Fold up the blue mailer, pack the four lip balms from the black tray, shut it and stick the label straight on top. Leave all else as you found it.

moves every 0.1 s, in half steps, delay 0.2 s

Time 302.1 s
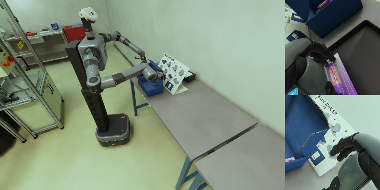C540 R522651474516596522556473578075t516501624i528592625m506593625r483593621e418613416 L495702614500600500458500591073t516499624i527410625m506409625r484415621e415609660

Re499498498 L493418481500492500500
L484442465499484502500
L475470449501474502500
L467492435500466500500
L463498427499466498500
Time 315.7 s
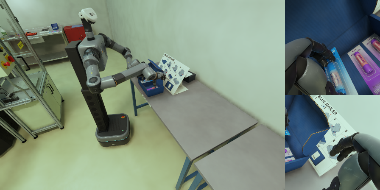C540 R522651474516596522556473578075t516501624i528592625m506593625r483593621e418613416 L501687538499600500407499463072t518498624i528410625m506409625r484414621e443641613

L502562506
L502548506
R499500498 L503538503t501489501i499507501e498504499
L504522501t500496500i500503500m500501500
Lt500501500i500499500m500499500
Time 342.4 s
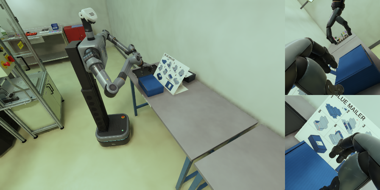C540 R499659535506599509583490555064t517506624i527587625m506588625r484587621e436640440 L475664601527583452459555573035t517479623i526427625m506427625r485427621e379602667

R534452546488514518500 L473460558498488499500e430498487
R540444559488516522500t500499500i500501500m500502500r500502500 L468454569498486499500e413516481
R541438570486516523500i500501500m500501500 L475468559498488501500e437512485
R541436570486516523500t500498500i500502500m500501500 L489490528
R544438567486518523500m500501500
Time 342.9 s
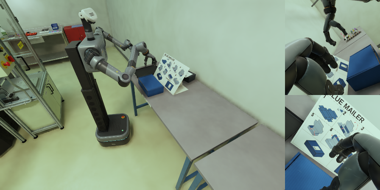C540 R508646548488599498589512544066t517505624i527588625m506589625r484589621e458631462 L468652616534582454452557567035t517479623i526427625m506427625r485427621e362596664

R544442560488518522500 L502500499
R527460538491512513500
R508484512497504503500
hold
L499498496
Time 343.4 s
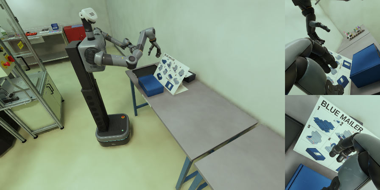C540 R518630565467594489590535528070t516504624i528590625m506590625r484590621e469612490 L467651620534582454450557565035t517479623i526427625m506427625r485427621e359596663

hold
hold
L502502501
R501502502
R499500502 L498500501
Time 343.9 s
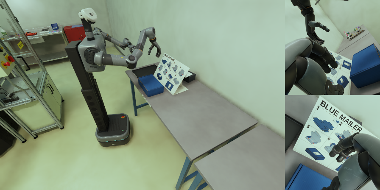C540 R518630564467594490590534527070t516504624i527590625m506590625r484590621e469612490 L467651620534582454450557565035t517479623i526427625m506427625r485427621e359596663

R498500501
L500500500
hold
R501500498 L502500499 B501500498
B503500487
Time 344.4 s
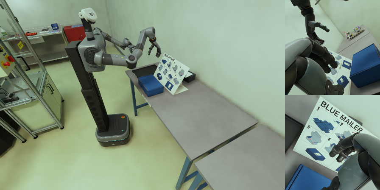C540 R518630565467594490590534527070t516504624i528590625m506590625r484590621e469612490 L467651620534582454450557565035t517479623i526427625m506427625r485427621e359596663

B506500470
L503500497 B509500452
R506502492 B511499440
L506500492502502499500 B513499434
B513499435
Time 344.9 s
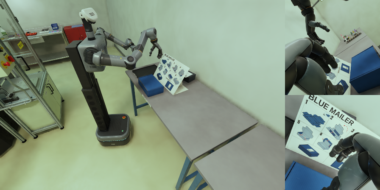C540 R521630554467594492592534520070t516504624i527590625m506590625r484590621e467612482 L475651613531582451456558569035t517479623i526427625m506427625r485427621e372596664

L498500499500500500500 B512499441
B510499451
B507500465
B504500482
R497498505 L497500505 B506500496
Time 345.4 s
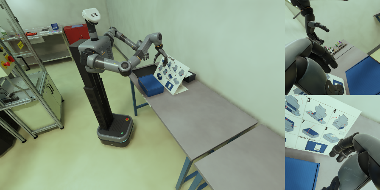C540 R528630517466594500594534499070t516504624i528590625m506590625r484590621e459612461 L497651585519582446473557578035t517479623i526427625m506427625r485427621e408596660

R498498507 B515500502
L501500504 B529500502
B542500500
B551500499
B555500499
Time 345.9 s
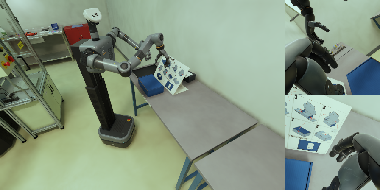C540 R533629512467594501594533496070t516504624i527590625m506590625r484590621e464612457 L504650581518582445476558578035t517479623i526427625m506427625r485427621e419596657

B555500499
B551500500
B542500500
B530500500
B515500500
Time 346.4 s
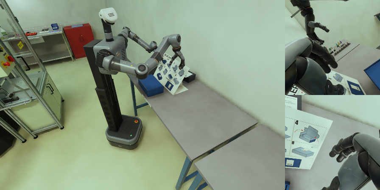C540 R563630503465594502594535496070t516504624i528590625m506590625r484590621e491612450 L534651572517582445476557578035t517479623i526427625m506427625r485427621e447596650

B504500505
B502500516
B504500532
R501500504 L501502504 B506500547
R510506506 L507504504 B508500558
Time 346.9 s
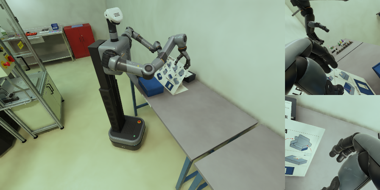C540 R571630503466594501594534497070t516504624i528590625m506590625r484590621e501612449 L541651572518582446474557578035t517479623i526427625m506427625r485427621e453596648

B510501566
L499500502500498500500 B511501570
R494496502 B511501570
B510501566
B509501560
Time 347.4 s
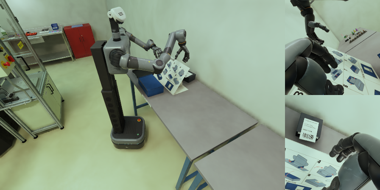C540 R578630537466594493592534518070t516504624i528590625m506590625r484590621e521612468 L533651597530582451457557570035t517479623i526427625m506427625r485427621e429596651

B507500550
B505500537
R500500494 L501498496 B504500523
hold
R500498494 L503498495500502500500
